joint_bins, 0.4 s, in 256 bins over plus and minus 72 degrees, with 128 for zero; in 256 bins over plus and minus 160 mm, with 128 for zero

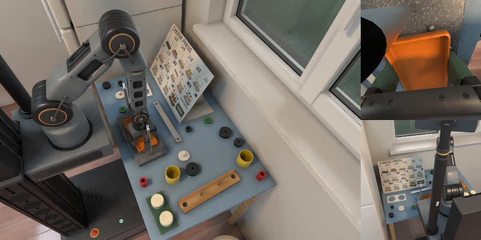R joints 7 44 140 2 -3 77, 315 -29 51, 0 0 -100, -100 -8 0, 89. Torso joints 572. Base. Camera 203 -597 965, 27 52 -81, 91 -42 3

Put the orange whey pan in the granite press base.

128 129 128 126 127 130 255 128 128 128 128
